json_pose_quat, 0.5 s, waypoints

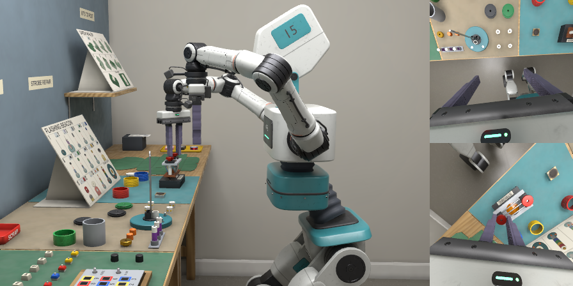R 480 -234 120, 0 0 -100, 83 57 0, 28. L 396 193 243, 0 0 -100, 0 -100 0, 128. Base. Camera 414 1798 476, -5 -99 -15, -100 5 0
{"right": {"position": [0.480, -0.234, 0.120], "rotation": [0.001, 0.466, 0.885, 0.001], "gripper": 0.028}, "left": {"position": [0.396, 0.193, 0.243], "rotation": [0.000, 1.000, 0.001, 0.000], "gripper": 0.128}, "base": [0.000, 0.000, 0.000]}

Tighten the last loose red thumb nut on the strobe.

{"right": {"position": [0.481, -0.235, 0.115], "rotation": [0.001, 0.573, 0.819, 0.001], "gripper": 0.001}, "left": {"position": [0.397, 0.193, 0.242]}}
